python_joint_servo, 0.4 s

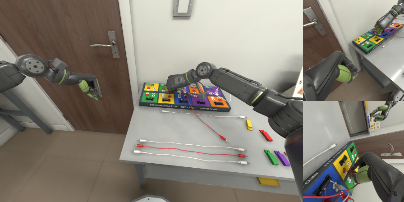R joints 85 29 -83 72 105 -49 -75, 629 -49 75, 54 10 -84, -17 98 1, 0, tips 16 36 124, 16 58 126, 7 45 64, -10 42 57, -22 41 52. L joints 119 76 -112 106 111 -53 16, 469 281 142, -11 -38 -92, -96 29 -1, 0, tips 14 -38 123, 19 -49 125, 6 -44 70, -10 -41 62, -21 -40 56. Torso joints 242. Base. Head 6 42. Camera 105 10 468, 74 7 -67, 10 -100 0
right.servo_j([1.490, 0.506, -1.440, 1.265, 1.841, -0.858, -1.317])
right.gripper.move(0.000)
right.move_thumb(0.016, 0.036, 0.124)
right.move_index(0.016, 0.058, 0.126)
right.move_middle(0.007, 0.045, 0.064)
right.move_ring(-0.010, 0.042, 0.057)
right.move_little(-0.022, 0.041, 0.052)
left.servo_j([2.085, 1.320, -1.958, 1.846, 1.943, -0.922, 0.278])
left.gripper.move(0.000)
left.move_thumb(0.014, -0.038, 0.123)
left.move_index(0.019, -0.049, 0.125)
left.move_middle(0.006, -0.044, 0.070)
left.move_ring(-0.010, -0.041, 0.062)
left.move_little(-0.021, -0.040, 0.056)
torso.move(0.242)
base.move(0.000, 0.000, 0.000)
head.move(0.100, 0.733)

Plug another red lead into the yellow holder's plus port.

right.servo_j([1.482, 0.498, -1.447, 1.263, 1.825, -0.842, -1.301])
right.move_thumb(0.017, 0.043, 0.122)
right.move_index(0.017, 0.050, 0.123)
right.move_middle(0.007, 0.045, 0.063)
left.move_thumb(0.014, -0.042, 0.122)
left.move_index(0.018, -0.050, 0.124)
left.move_middle(0.006, -0.044, 0.069)
left.move_ring(-0.010, -0.041, 0.061)
left.move_little(-0.021, -0.040, 0.055)
